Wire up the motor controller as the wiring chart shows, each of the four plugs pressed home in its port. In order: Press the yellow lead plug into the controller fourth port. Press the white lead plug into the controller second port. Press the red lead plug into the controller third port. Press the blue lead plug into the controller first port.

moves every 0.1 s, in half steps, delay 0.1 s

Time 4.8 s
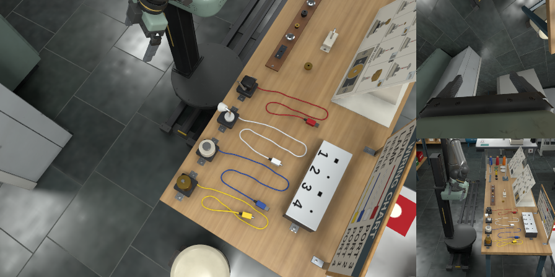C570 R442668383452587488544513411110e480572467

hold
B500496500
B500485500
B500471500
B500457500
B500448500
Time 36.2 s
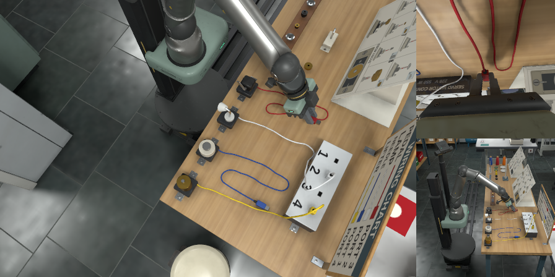C570 R564719343547583471548503588015e478635421

R438448427465448511500
R432466420458438513500
R430478418453434516500
R429488415450434517500
R432492414450436517500
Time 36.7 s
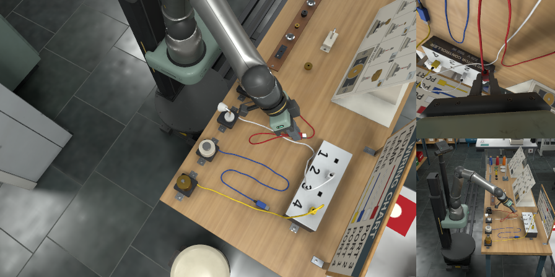C570 R546707323553578468495541591015e470636415

R439496412448438518500e465516446
R449494411445438520500
R470494412445438520500
R500496418445440520500
R532498435444442521500
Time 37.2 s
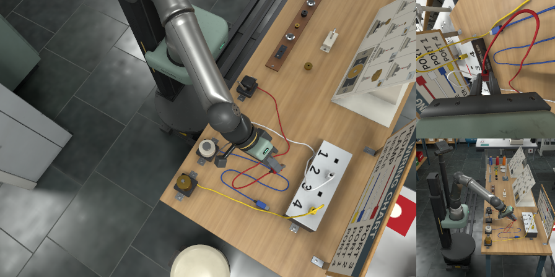C570 R533706299560571464442570542015e462643398

R558496454442444523500
R569498470442444523500
R566498480440446522500
R561498489440448522500
R556498496440448522500
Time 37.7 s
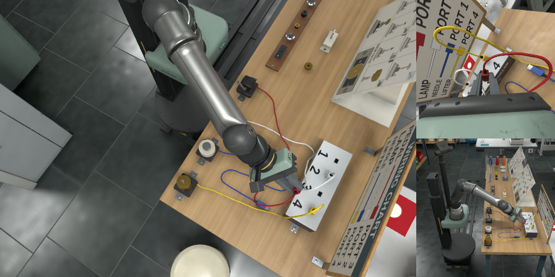C570 R549705288566564460424557467015e463651387

R551500498439450524500
R544502500439452524500
R537506502447460520500
R527510501457470515500
R518512502473482510500
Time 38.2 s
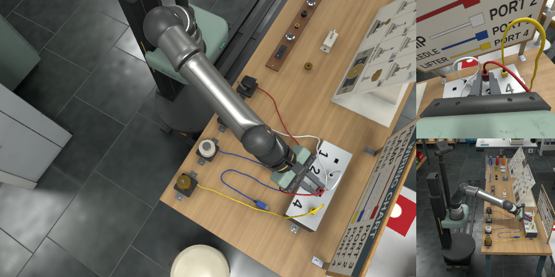C570 R561706288571556457443509418015e462656380

R510514501490492505500
R506512502
R502508501
hold
hold
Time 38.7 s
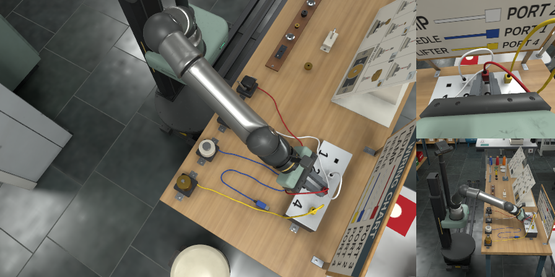C570 R563709288571555457448500415015e462657379

hold
R501506498498500499500
R501514498499500497500
R500516500
R499512502
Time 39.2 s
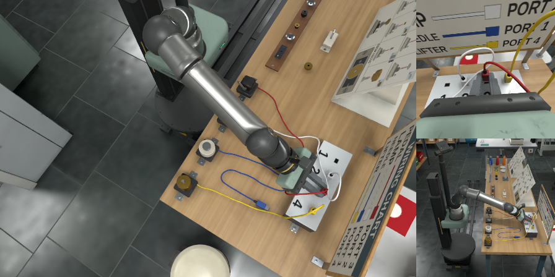C570 R563711288572554456448500415015e461658378

R499512502
R500514500
R500518500
R500522500
R500526500
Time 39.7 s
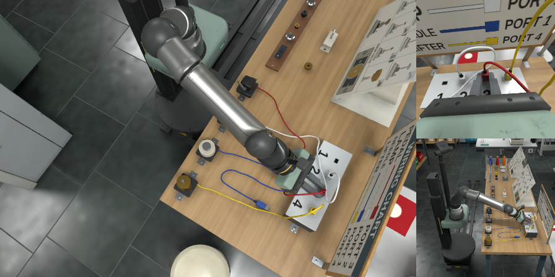C570 R563714288572553456448500415015e461659377

R502528501
R502528501
hold
hold
R502508501
R502500501
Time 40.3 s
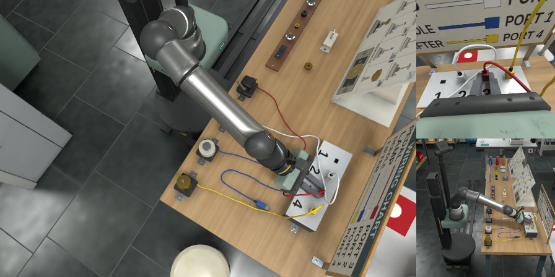C570 R563715288572553455448500415015e460660376

R502498501
hold
hold
R500498500500498500515
hold
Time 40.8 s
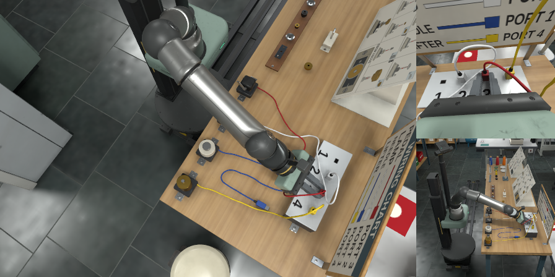C570 R563715288572554456448500415015e461660377

hold
R500500500
R492496504
R482486511
R467476516
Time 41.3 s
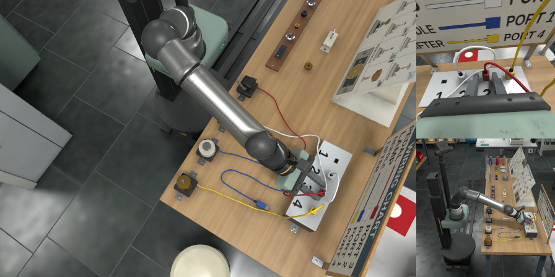C570 R562714289572554457448500414030e459658378

R454466523
R444462523505504497500
R438462521515510494500
R436466515532522487500
R434468503551538479500
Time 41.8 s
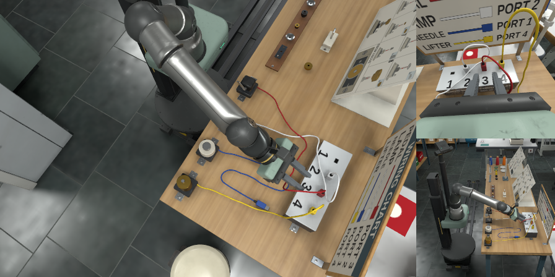C570 R548705294571555457443509418030e449650389

R436478489566550473500e503480528
R440488472571556471500
R446502459571558471500
R459514459571560471500
R466530463569564470500
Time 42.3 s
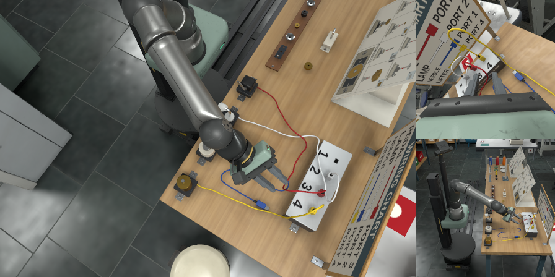C570 R531701288566563460426563477030e453648391

R473540472568566472500
R481544481568566474500
R487544487565568475500
R490540492563570475500
R493536496561572474500
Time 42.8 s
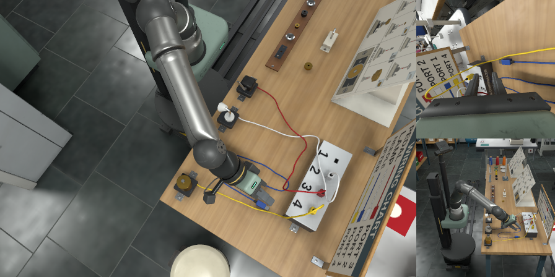C570 R526712282559572464458566562030e462651387

R495534496561574476500
R498528499560574478500
R497524501558574479500
R497520501553572480500
R498514499541560484500
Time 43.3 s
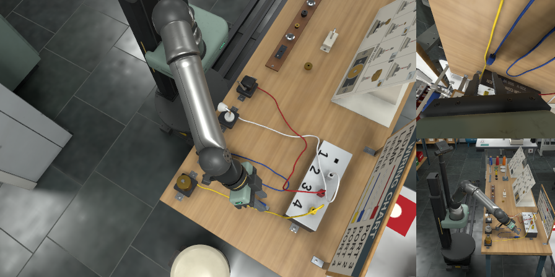C570 R524720282552579467528520594030e471652386

R498508499528542491500
R499504502516524495500e503502499
R500502500
hold
hold
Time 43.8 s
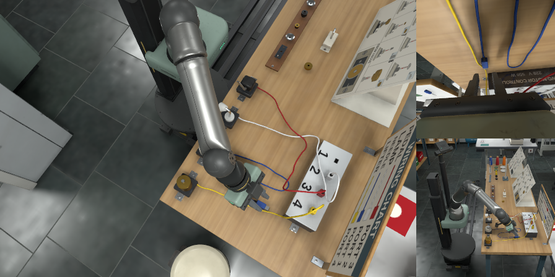C570 R524722282549582469554500584030e473653385

hold
R499514502
R499528502
R499534502501502498500
R499532502
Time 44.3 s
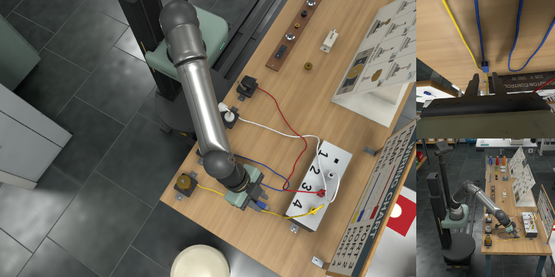C570 R524727282549581468554500584030e473653385

R500526500500500500500
R500516500
R500506500
hold
R500500500500500500470
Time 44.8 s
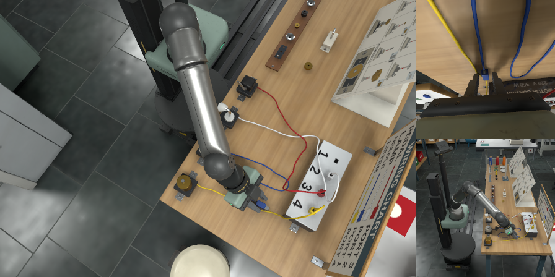C570 R524731282549581468554500584030e473654384

hold
hold
hold
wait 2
R494482504
R488460511500498500500
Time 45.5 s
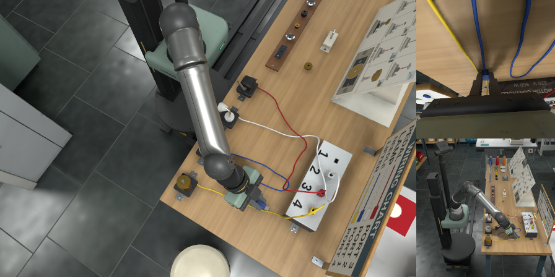C570 R524729283549581468554500584015e472654384

R483434520495492503500
R486422529487480506500
R498420544473462510500
R513430555463448515500
R533452566458440520500
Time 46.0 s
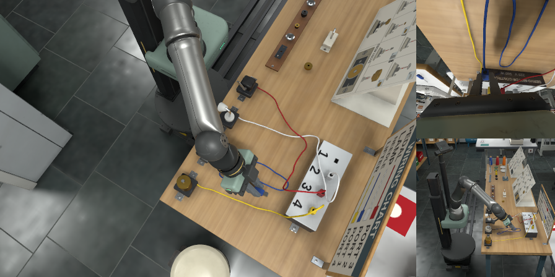C570 R522710293551579466529521593015e468644397

R550474571455436521500
R564488568453436520500
R567492565451436520500
R571496559451436521500
R571496551449438521500
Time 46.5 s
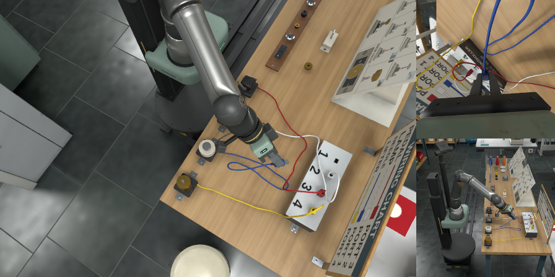C570 R539705311557574464467560572015e468638410

R570498542448440523500
R569498534448440523500
R568498523446440522500e500504487
R566498511446442522500e501508477
R561498501444444523500e506512470
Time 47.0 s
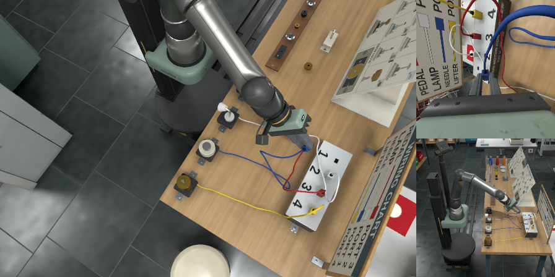C570 R558705319562569462427569506015e469638409

R558498492444444523500
R550498483443446525500
R543500479441446525500
R538502481441448525500
R531504483444450523500
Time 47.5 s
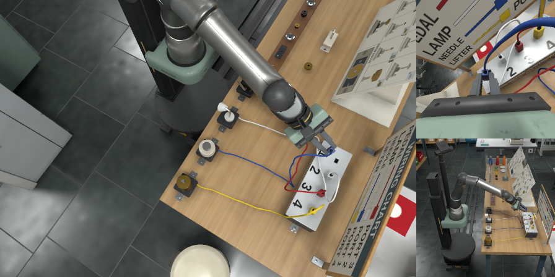C570 R572705314567563459430533436015e470643399

R527508488449458521500
R519512487459468516500
R515512494475480511500
R508512496490492505500
R504510499497498501500
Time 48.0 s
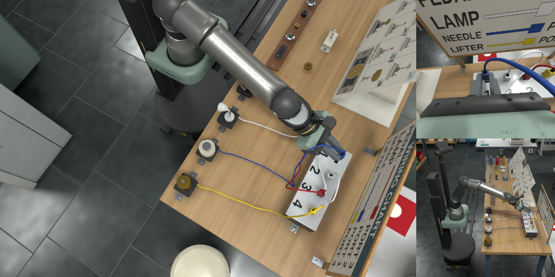C570 R577708312569559458448500415015e470647392

R501506498
R500502500500500500500
hold
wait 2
R500508500
R501514498
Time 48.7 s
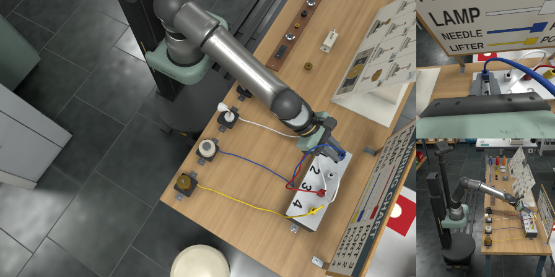C570 R577709312569559458448500415015e470647392

R501516498
R500512500
R500512500
R500514500
R500518500
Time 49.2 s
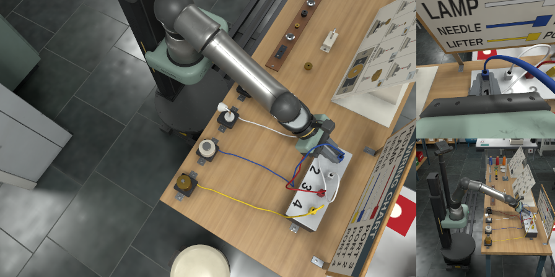C570 R577713311569558458448500415015e471648390

R501522503
R502524501
R502528501
R502528501
hold
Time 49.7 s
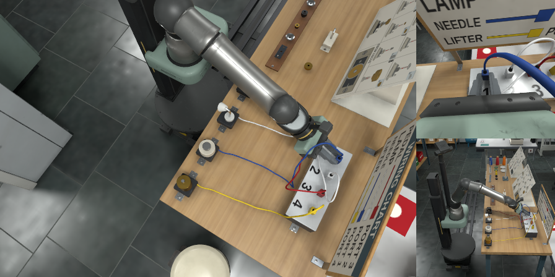C570 R577715311570557457448500415015e470649389

hold
R500508500
R502500501
R502498501
hold
hold
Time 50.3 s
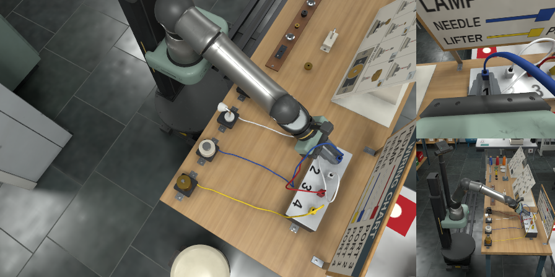C570 R577715311569559458448500415015e471649390

R499498502500500500515
hold
R500498500
hold
R490492505
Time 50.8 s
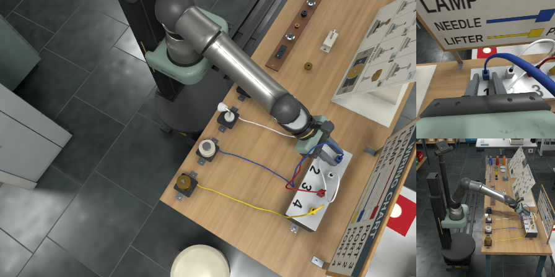C570 R577715312569559458448500415030e471649390

R472476516
R450456530
R429440542503500505500
R422434546508498513500
R429440544514498522500
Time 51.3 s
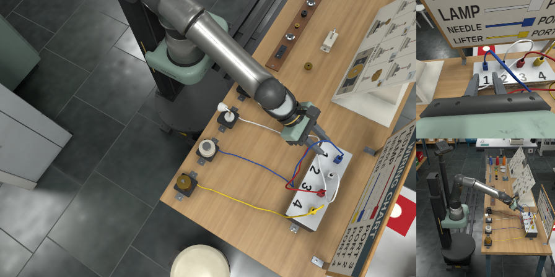C570 R563702320566563459448500415030e460640403

R439452537517500525500
R452462530516500527500
R463472521513500523500
R477480513509500516500
R487488506505500510500
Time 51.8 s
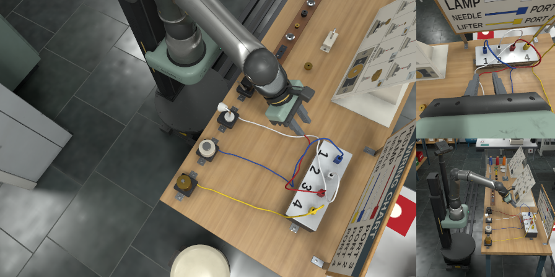C570 R551692328552579468448500415030e461636414

R495498503
hold
R500500500
hold
hold
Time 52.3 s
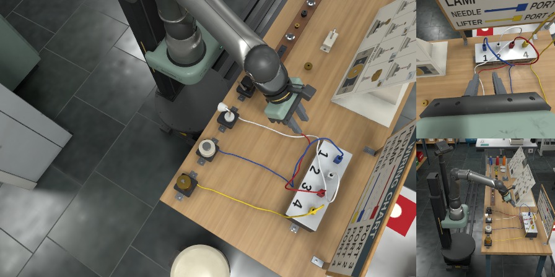C570 R550692328550581469448500415030e461635414

hold
hold
hold
hold
hold
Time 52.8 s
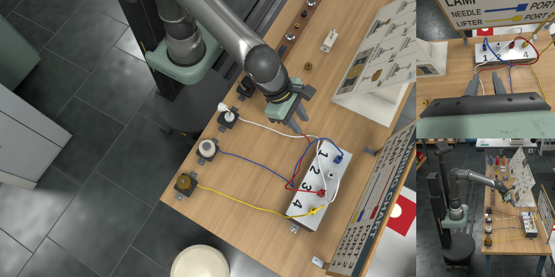C570 R550692328550581469448500415030e461636414

done
